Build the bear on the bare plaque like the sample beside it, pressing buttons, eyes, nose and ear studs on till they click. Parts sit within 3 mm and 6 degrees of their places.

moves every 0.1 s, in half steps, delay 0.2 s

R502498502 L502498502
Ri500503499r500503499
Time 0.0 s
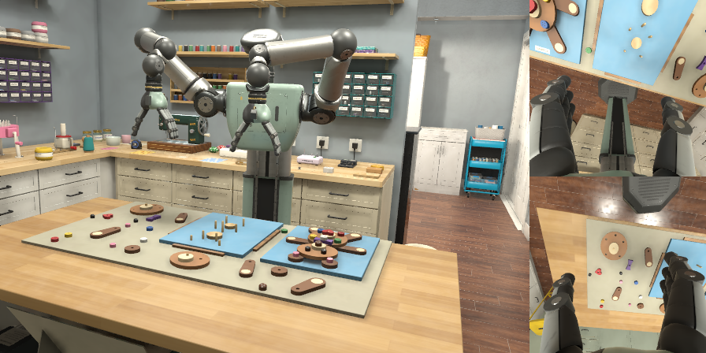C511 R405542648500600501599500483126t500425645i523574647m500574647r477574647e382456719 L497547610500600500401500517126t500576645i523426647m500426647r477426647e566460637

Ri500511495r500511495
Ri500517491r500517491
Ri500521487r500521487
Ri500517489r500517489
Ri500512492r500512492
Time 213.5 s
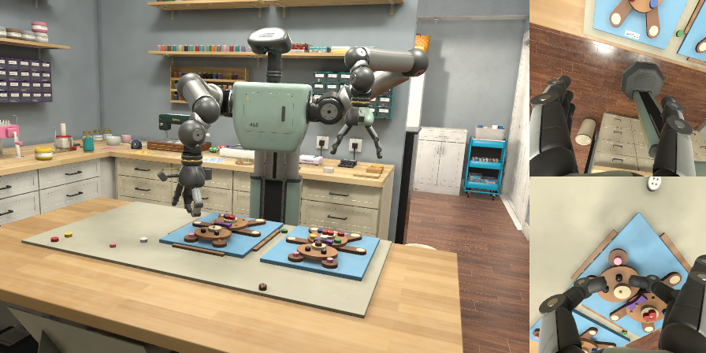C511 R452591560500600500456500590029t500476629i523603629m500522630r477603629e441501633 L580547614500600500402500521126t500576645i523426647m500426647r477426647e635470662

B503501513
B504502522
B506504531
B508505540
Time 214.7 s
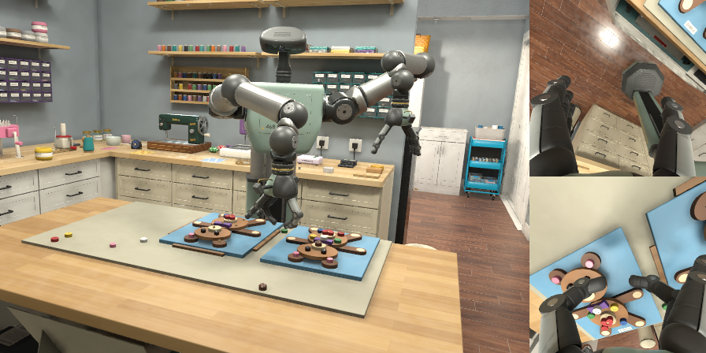C511 R521591539500600500426500568029t500476629i523603629m500522630r477603629e480501605 L620546635500600500401500484126t500576645i523426647m500426647r477426647e654470697

B515510581
B515510579
B514510577
B514510575
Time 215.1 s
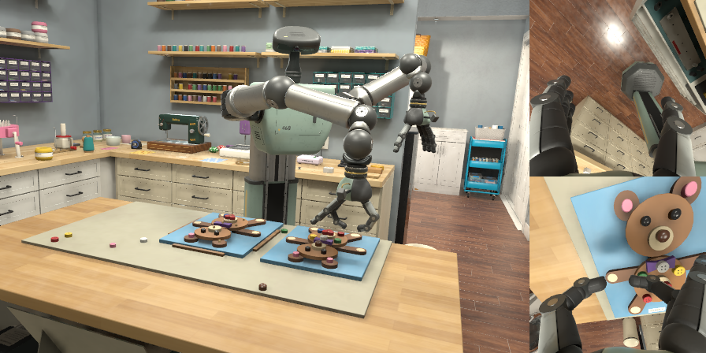C511 R570591539500600500412500548029t500476629i523603629m500522630r477603629e514501593 L643547656499600500408499461126t500576645i523426647m500426647r477426647e659470725

B513509571
B512509567
B511508561
B510507554
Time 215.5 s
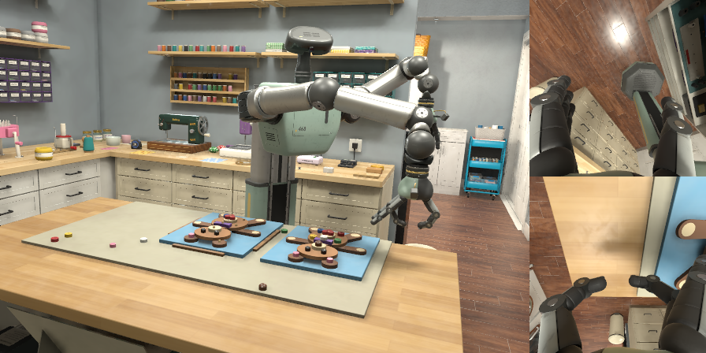C511 R613591550500600500404500527029t500476629i523603629m500522630r477603629e546501590 L657547680500600500419499441126t500576645i523426647m500426647r477426647e658470751

B509505547
B507504539
B506503529
B504503521
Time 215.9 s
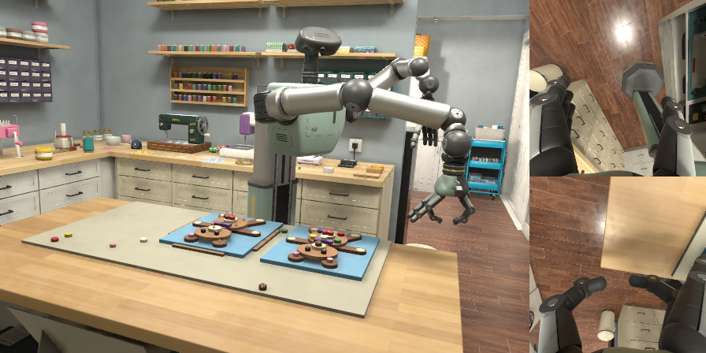C511 R641591563500600500401500511029t500476629i523603629m500522630r477603629e571501592 L664547699500600499430499429126t500576645i523426647m500426647r477426647e654470771

B502502512
hold
hold
hold
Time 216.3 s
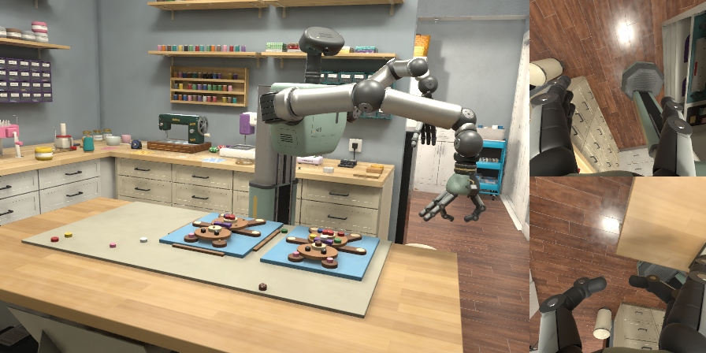C511 R650591569500600500400500506029t500476629i523603629m500522630r477603629e580501595 L666547706500600500433499425126t500576645i523426647m500426647r477426647e651470778

hold
hold
hold
hold
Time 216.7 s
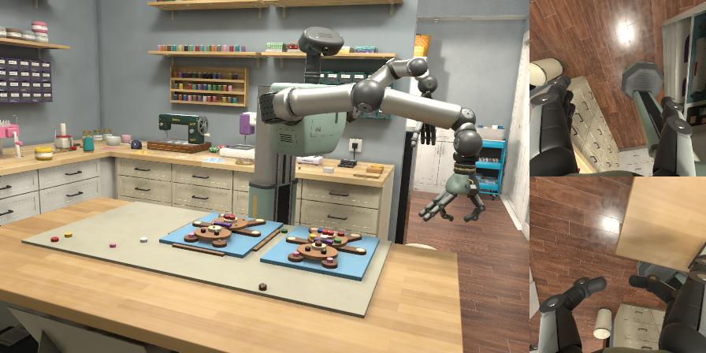C511 R650591568500600500400500506029t500476629i523603629m500522630r477603629e580501595 L666546706500600500433500425126t500576645i523426647m500426647r477426647e651470778

hold
hold
R476498492
R456498480500502500500
R432498466500504500500
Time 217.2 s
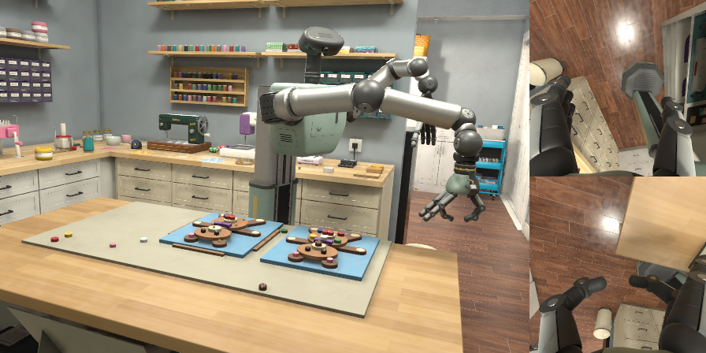C511 R650591568500600500400500506029t500476629i523603629m500522630r477603629e580501595 L666547706500600500433500425126t500576645i523426647m500426647r477426647e651470778

R414498457500506500500
R401498447500508498500
R390500444500510500500
R388498443502510500500
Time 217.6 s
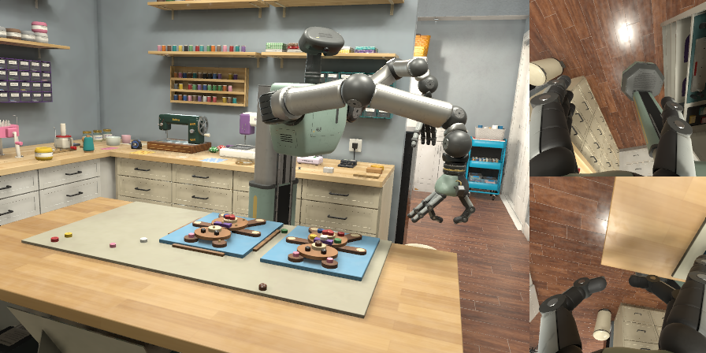C511 R637591562500600500400500509029t500476629i523603629m500522630r477603629e567497582 L666547706500600500433499425126t500576645i523426647m500426647r477426647e651470778

R388498443502510500500
R387498441500510500500
R390500444500510502500
R390500442500512502500
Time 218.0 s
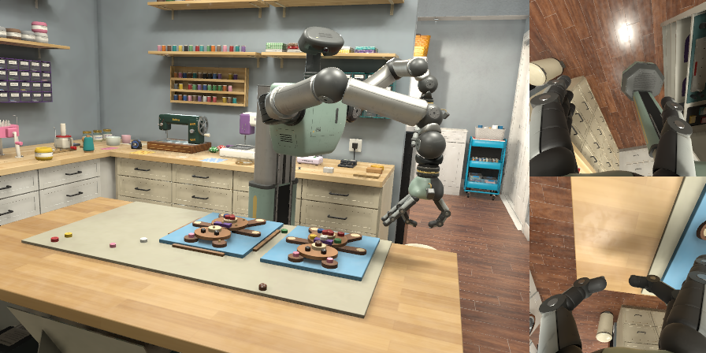C511 R613591549501600500401501516029t500476629i523603629m500522630r477603629e545494569 L666547706500600500433499425126t500576645i523426647m500426647r477426647e651470778

R390498442500512500500e417496485
R390498444500512500500
R390498444500512500500
R390500442500514500500
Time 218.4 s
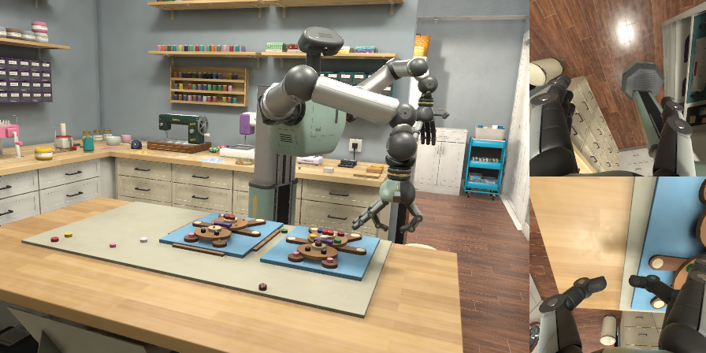C511 R589591536500600500403500524029t500476629i523603629m500522630r477603629e524494563 L666547706500600500433500425126t500576645i523426647m500426647r477426647e651471778

R390500442500514500500
R392498442498512502500
R392498444498512502500
R392498444500512500500e454506505
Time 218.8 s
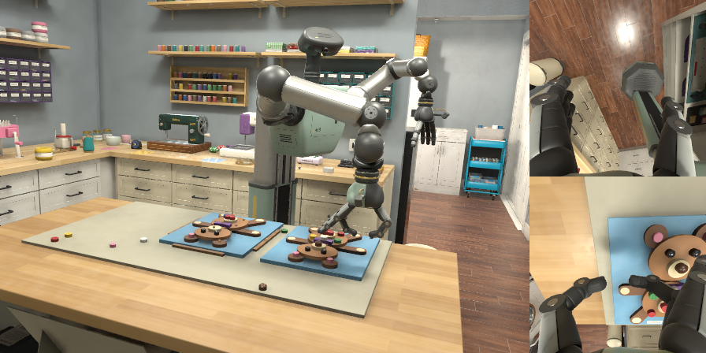C511 R565591523501600500406501534029t500476629i523603629m500522630r477603629e506496562 L666546705500600500433500425126t500576645i523426647m500426647r477426647e651471778

R390498442500510500500e460504506
R392498442498510500500e468516503
R390500444498510502500e476522502
R390500444500510502500
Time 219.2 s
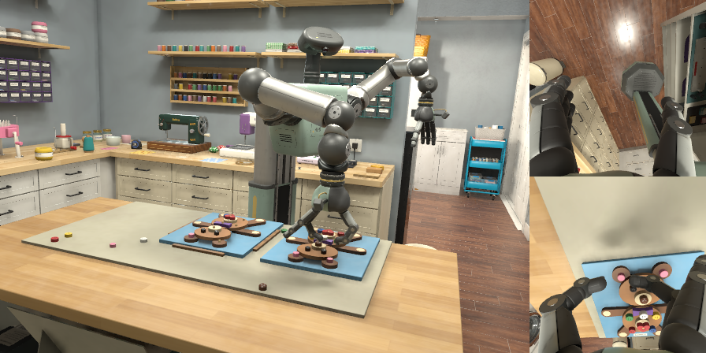C511 R541591510501600501409500542029t500476629i523603629m500522630r477603629e494498563 L666546705500600500433500425126t500576645i523426647m500426647r477426647e651470778

R392500444500510500500
R403514448498508500500
R414532457498506502500
R447550474e526544488
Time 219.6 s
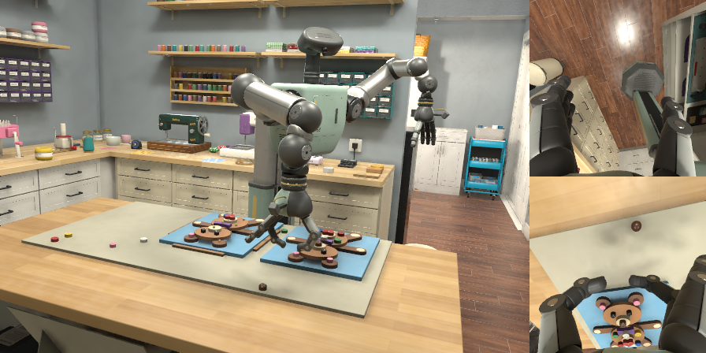C511 R518591497501600501413500549029t500476629i523603629m500522630r477603629e491502563 L666546705500600500433500425126t500576645i523426647m500426647r477426647e651470778

R476560490e519550491
R491554497
R498536500
R501516504
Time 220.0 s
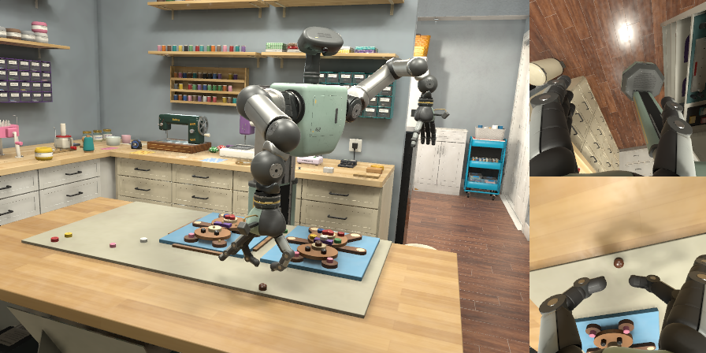C511 R505602490500600501414500551029t500476629i523603629m500522630r477603629e495510561 L666546705500600500433500425126t500576645i523426647m500426647r477426647e651470778

hold
hold
hold
hold
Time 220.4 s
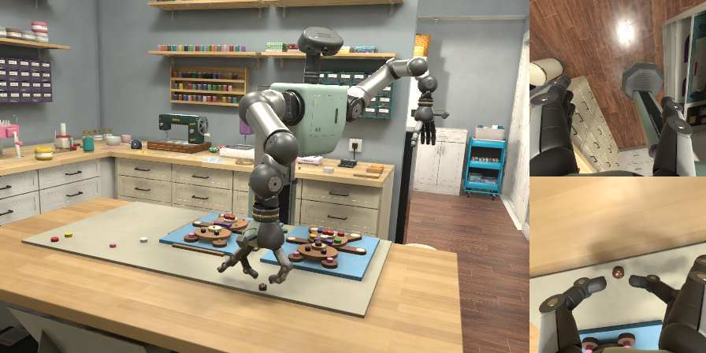C511 R504607490500600500414500551029t500476629i523603629m500522630r477603629e496513561 L666546705500600500433500425126t500576645i523426647m500426647r477426647e651470778

hold
R501496504
R503496506
R503496506
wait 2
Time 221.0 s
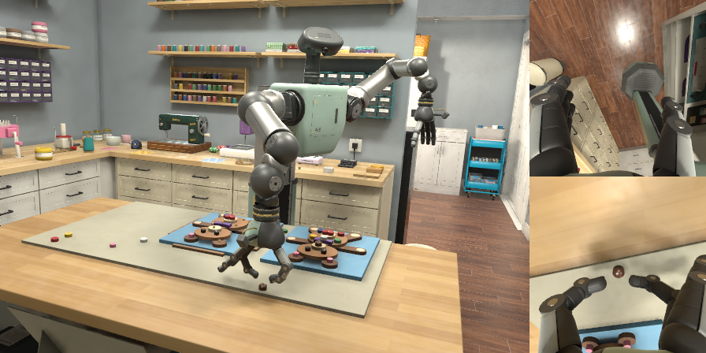C511 R505607490500600500414500551029t500476629i523603629m500522630r477603629e496513561 L666546705500600500433500425126t500576645i523426647m500426647r477426647e651470778

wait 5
R498504502
R496512503
R496516503
R498518502
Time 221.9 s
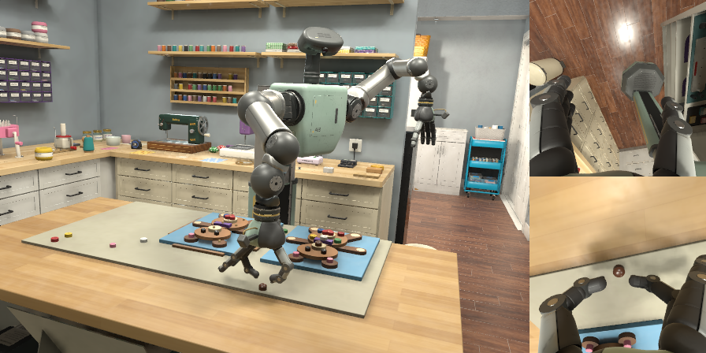C511 R505608490500600500414500551029t500476629i523603629m500522630r477603629e496513561 L666546705500600500433500425126t500576645i523426647m500426647r477426647e651470778

R501516504
R501512504e508518501
R499508504
R499504504
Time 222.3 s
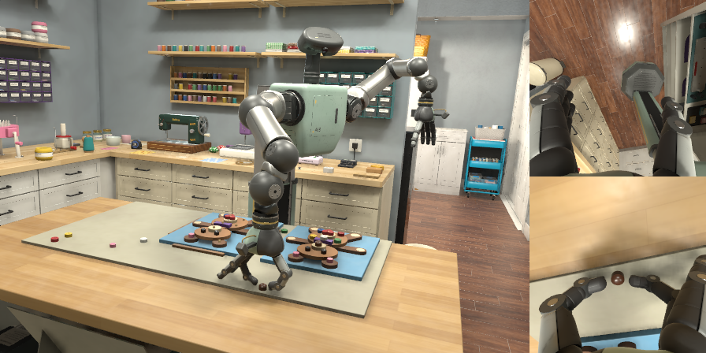C511 R505612490500600500414500551029t500476629i523603629m500522630r477603629e497515561 L666546705500600500433500425126t500576645i523426647m500426647r477426647e651470778

R498502502
Rm500500501
hold
hold
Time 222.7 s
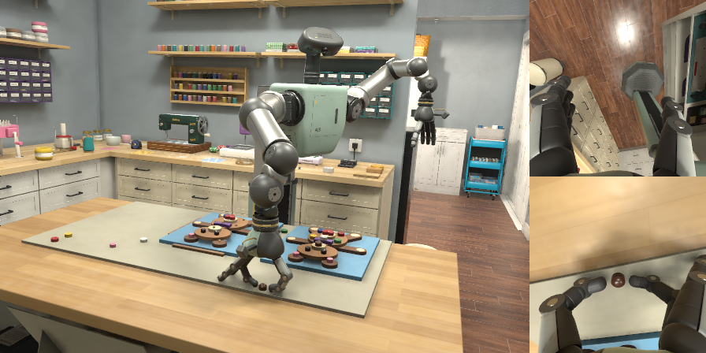C511 R505613490500600500414500551029t500476629i523603629m500522630r477603629e497517561 L666546706500600500433500425126t500576645i523426647m500426647r477426647e651471778

Rt500505500m500497501
Rm500496501
hold
Rt500503500m500495500
Rt500503500
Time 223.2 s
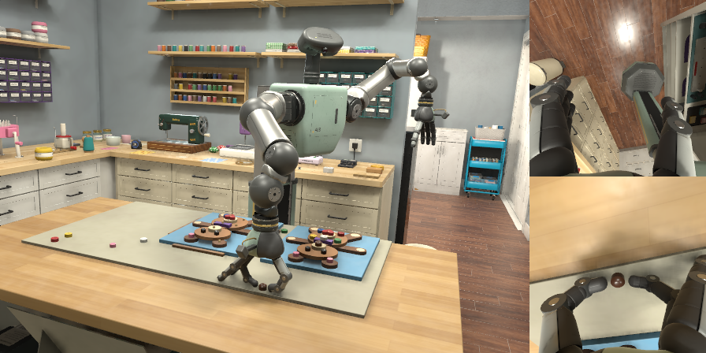C511 R505613490500600500414500551026t500478629i523603629m500521630r477603629e497517561 L666546706500600500433500425126t500576645i523426647m500426647r477426647e651471778

Rm500495500
Rm500496501
Rt500503501m500496501
Rm500496501
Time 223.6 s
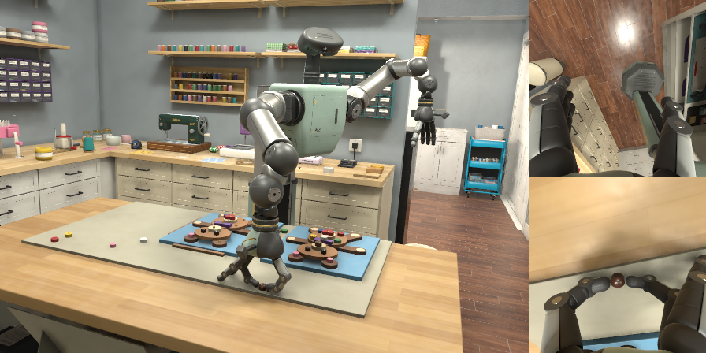C511 R505613490500600500414500551019t500481628i523603629m500518630r477603629e497517561 L666546705500600500433500425126t500576645i523426647m500426647r477426647e651470778

Rt500499500m500499500
Rt500502498i500499501m500494497r500499501
Rt500505496i500496504m500489494r500496504
Rt500508495i500492506m500485492r500493506
Ri500492506m500487493r500493506
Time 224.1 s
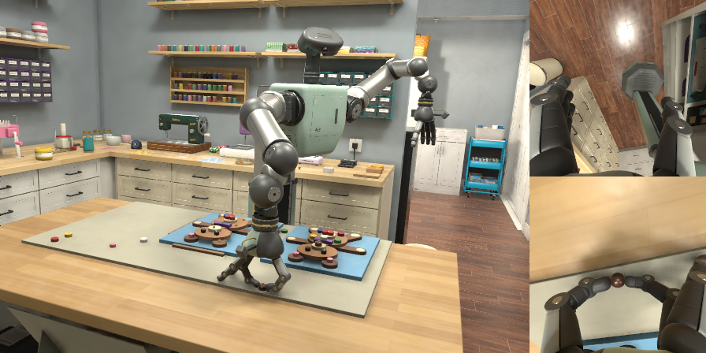C511 R505613490500600500414500551016t500482628i523603629m500516630r477602629e497517561 L666546706500600500433500425126t500576645i523426647m500426647r477426647e651470778

R500490502t500509497i500494505m500487494r500493506
R502476502i500494505r500493506
R500456502i500494505r500492506
R499434504t500505498i500493505m500491496r500493505
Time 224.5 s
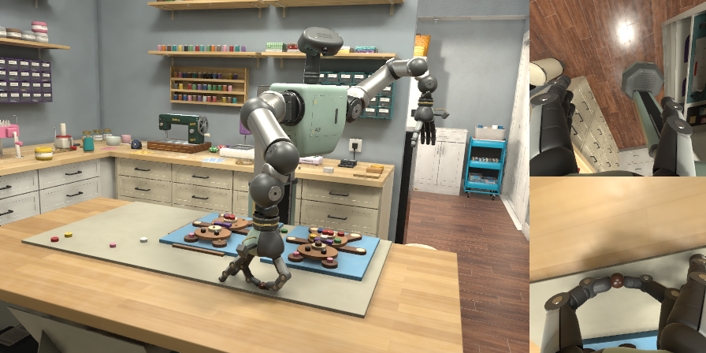C511 R505612490499600501414499551013t500483628i523597634m500514629r477597634e498517561 L666546705500600500433500425126t500576645i523426647m500426647r477426647e651471778

R499422504t500502499i500493505m500494498
R499418504i500493504r500496503
R499430504t500503498i500494504m500493496
R501444504m500494496
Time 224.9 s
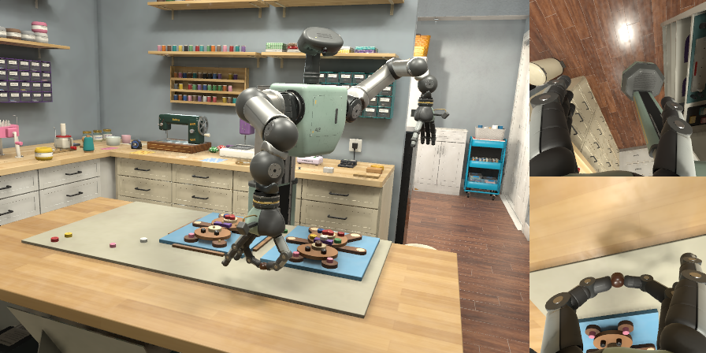C511 R505598490500600500414500551014t500483628i523590639m500515630r477590639e494511561 L665546705500600500433500425126t500576645i523426647m500426647r477426647e651471778

R500462502i500496502m500494497r500500499
R498482502i500499501r500501499
Rr500501499
Ri500499500r500496502
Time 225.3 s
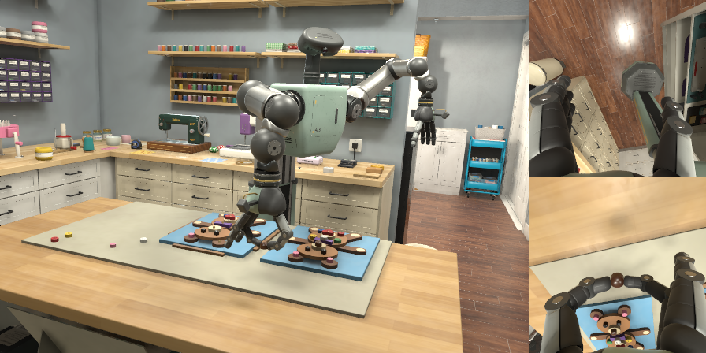C511 R504588490500600500414500551014t500483628i523584643m500515630r477587641e495505562 L666546705500600500433500425126t500576645i523426647m500426647r477426647e651470778

R501498504i500503498
B496498495
Ri500499500r500495502 B486493482
Ri500499501r500496502 B472486465
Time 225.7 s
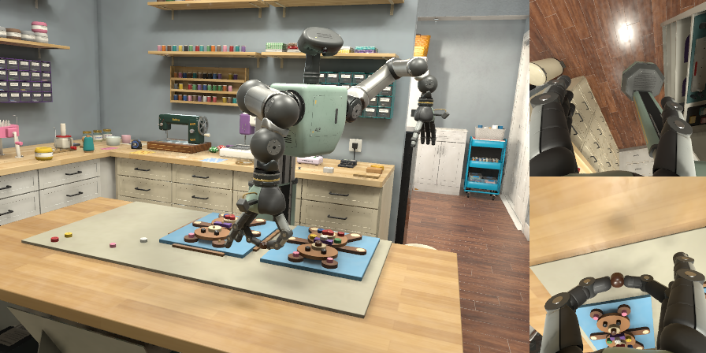C511 R504588490500600500414500551015t500483628i523585642m500515630r477584642e495505562 L666546705500600500433500425126t500576645i523426647m500426647r477426647e651471778

Ri500498501r500496502 B460480451
Rt500503499i500498501r500496502 B453478443
Ri500501499r500497501 B452478442
Ri500499500 B458480449
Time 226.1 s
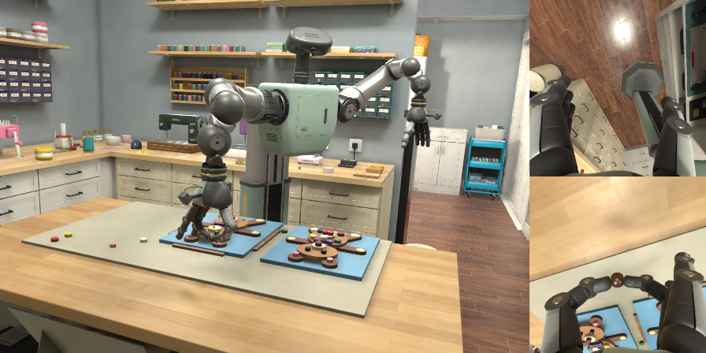C511 R457588502500600500422500563015t500483628i523584643m500515630r477580645e457505575 L647546693500600500423500436126t500576645i523426647m500426647r477426647e643471767

R514496502498500500500 B469484460
Ri500497501 B484492478
Ri500497502 B493496489
Rt500504498i500496502m500493496 B489491483
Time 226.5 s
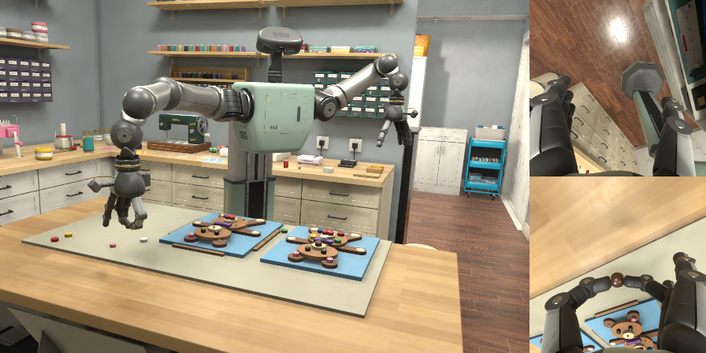C511 R417588518501600499430501572015t500483628i523583643m500515630r477577645e427505590 L629546685500600500416500445126t500576645i523426647m500426647r477426647e635471758

Rm500494497 B478480466
Ri500499500m500493496 B466471449
Ri500499500m500493497 B460466441
Ri500499500m500494497 B459465441
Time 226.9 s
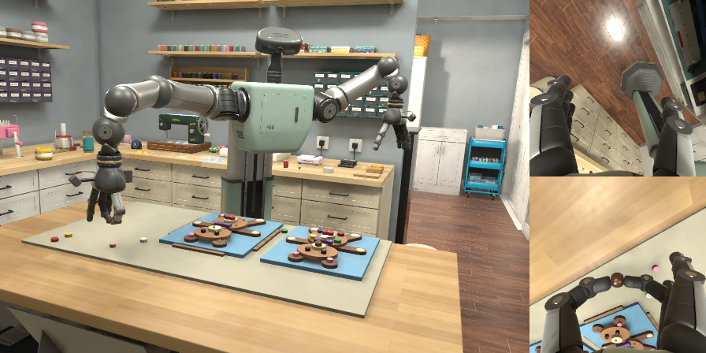C511 R400587526499600500435499576015t500483628i523579645m500515630r477577645e415505596 L623548677498600500413499451126t500576645i523426647m500426647r477426647e632471753

B464469448
B473477460
B486489478
hold
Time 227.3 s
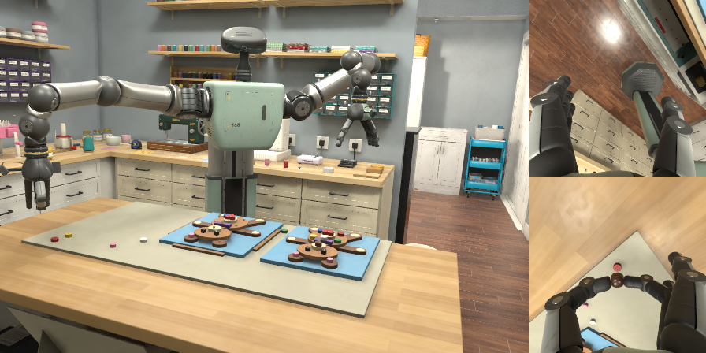C511 R343589556501600499450501586014t500483628i523578645m500515630r477577645e374505621 L589545666501600500406501467126t500576645i523426647m500426647r477426647e615471738

hold
hold
hold
hold
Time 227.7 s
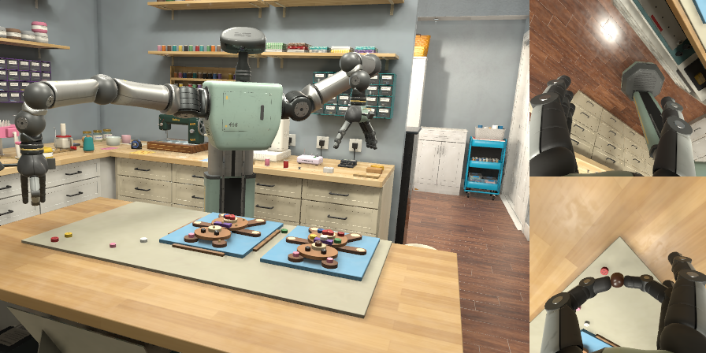C511 R341587559500600499451501587014t500483628i523578645m500515630r477577645e367505627 L589547664499600500405499469126t500576645i523426647m500426647r477426647e612471735

hold
hold
hold
hold
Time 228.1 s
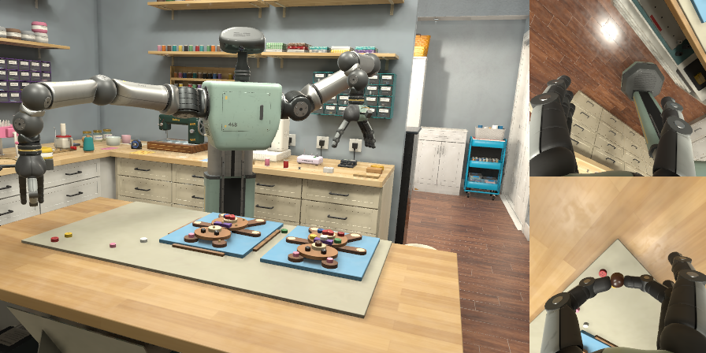C511 R339588560501600499452501587014t500483628i523578645m500515630r477577645e367505628 L587546665500600500405500469126t500576645i523426647m500426647r477426647e612471735

hold
R519498505
R544498507
R570496507500498500500
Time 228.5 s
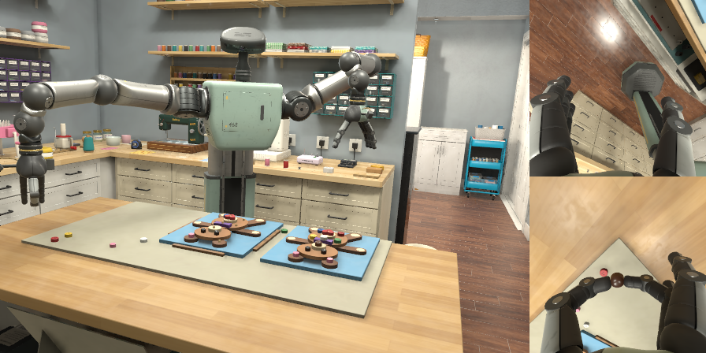C511 R340588560500600500451500587014t500483628i523578645m500515630r477577645e367505627 L588547665500600500405500469126t500576645i523426647m500426647r477426647e611471735

R592494508500496500500
R613496509500496500500
R623496509500496498500
R625496509500496498500e509486493
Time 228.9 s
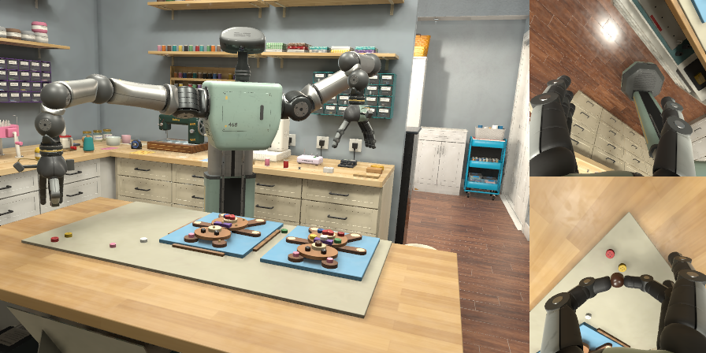C511 R357588561500600500450500587014t500483628i523578645m500515630r477577645e362505632 L587546665500600500405500469126t500576645i523426647m500426647r477426647e611471735

R621498511500496500500m500492496e518478485
R621498511500494500500t500505498m500491496e525482478
R623498511502494498500i500499500m500492496
R623496509502494498500m500491496
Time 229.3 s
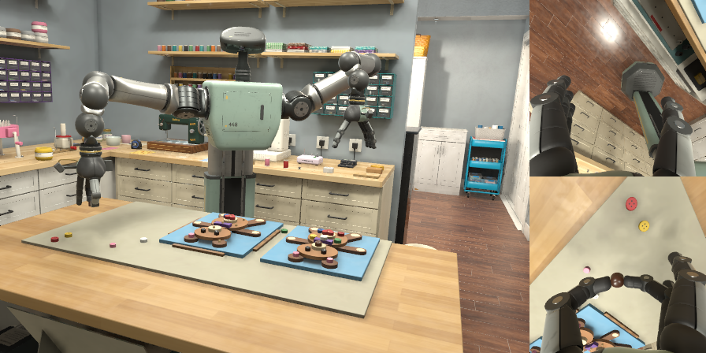C511 R384588562499600499447500585014t500483628i523578645m500515630r477577645e363502632 L588546665500600500405500469126t500576645i523426647m500426647r477426647e611470735

R623498509500494498500m500493497e549478462
R623498509500494498500t500503498m500494497e557472461
R621496509500496500500t500504498e561480460
R621498509500496500500e568490457
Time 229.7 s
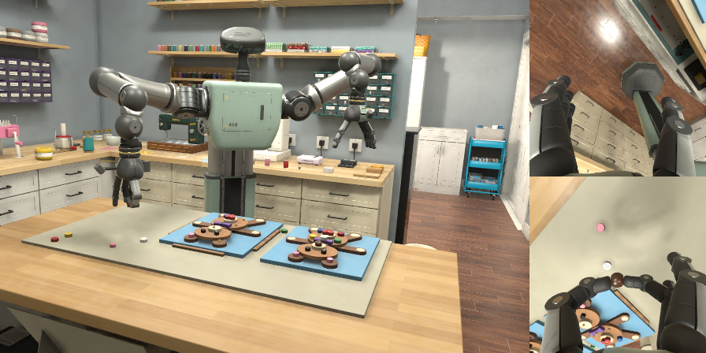C511 R414588564500600499443500582014t500483628i523577645m500514630r477577645e374497623 L588546665500600500405500469126t500576645i523426647m500426647r477426647e611470735

R623498509500494498500i500501500e572492458
R621498509500494498500
R621498509e588484464
R617500510500496500500e594480469
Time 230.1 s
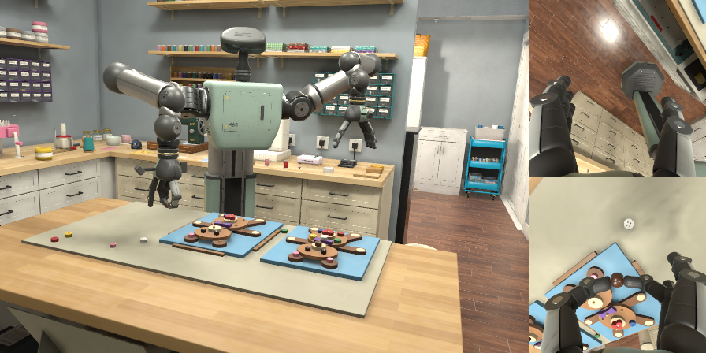C511 R441587566500600499440501580014t500483628i523578645m500514630r477577645e389495615 L588546665500600500405500469126t500576645i523426647m500426647r477426647e611471735

R604504508500496500500e589490474
R584520507
R557534505
R529540504
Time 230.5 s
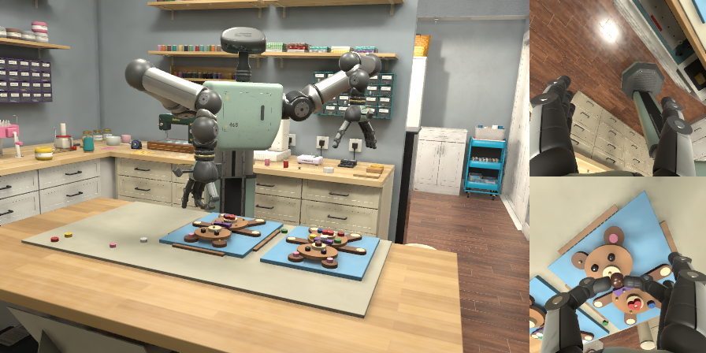C511 R464590568499600499438500579014t500483628i523578645m500514630r477577645e408493609 L588547665500600500405500469126t500576645i523426647m500426647r477426647e611470735

R506532501
R496518501
R496504501
hold
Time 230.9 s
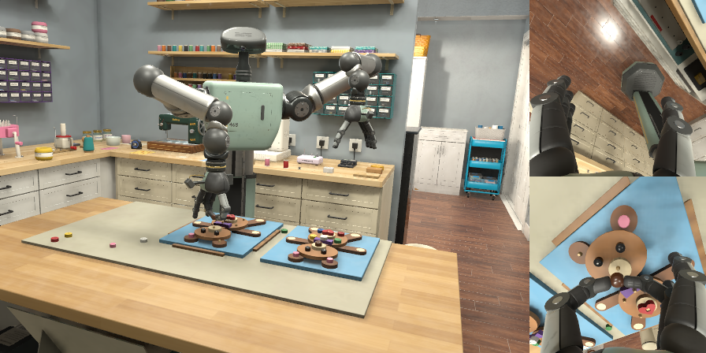C511 R468596568500600500438500579014t500483628i523578645m500515630r477577645e411497607 L588547665500600500405500469126t500576645i523426647m500426647r477426647e612471735

hold
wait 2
R494500501
hold
hold
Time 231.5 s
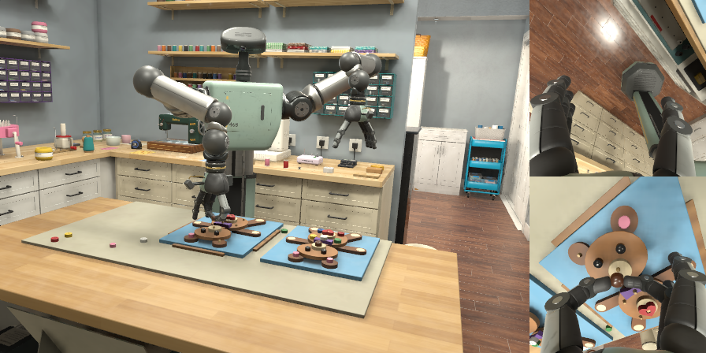C511 R468597568500600499438500579014t500483628i523578645m500515630r477577645e411497607 L588547665500600500405500469126t500576645i523426647m500426647r477426647e611471735

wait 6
R498500502
R498504502
R499508504
R499510504
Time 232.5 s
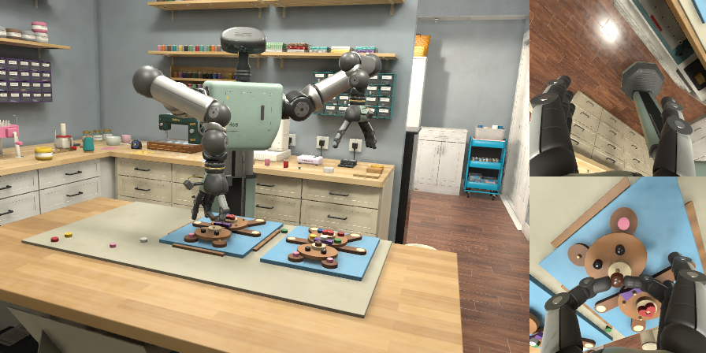C511 R468597568500600499438501579014t500483628i523578645m500515630r477577645e411497607 L588547665500600500405500469126t500576645i523426647m500426647r477426647e611471735

R498510502
R498508502
R500506502
R498506502
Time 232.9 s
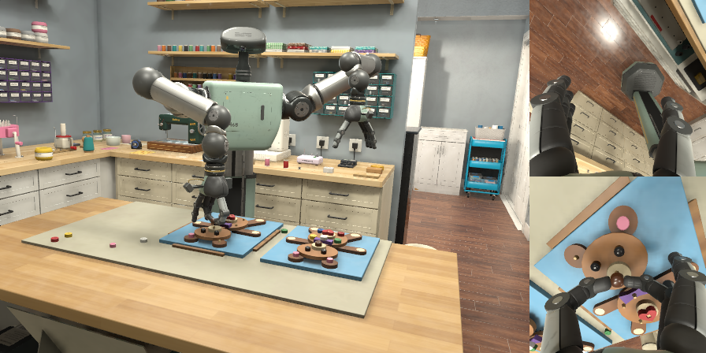C511 R468599568500600499438500579014t500483628i523578645m500515630r477577645e411498607 L588547665500600500405500469126t500576645i523426647m500426647r477426647e611471735

R498508500
R498508500
R498508502
R498506502
